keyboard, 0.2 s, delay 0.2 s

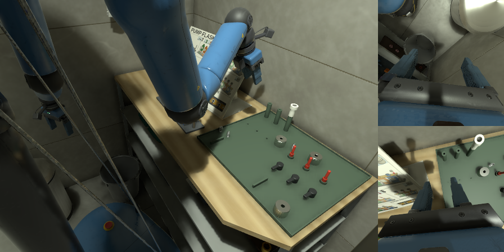R 237 360 760, 41 88 24, 51 0 -86, 41. L -579 684 842, 0 100 0, -92 0 40, 94. Base. Camera 1290, 2 61 79, 100 -2 0

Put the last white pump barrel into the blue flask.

R> d51 f16 s14 e2
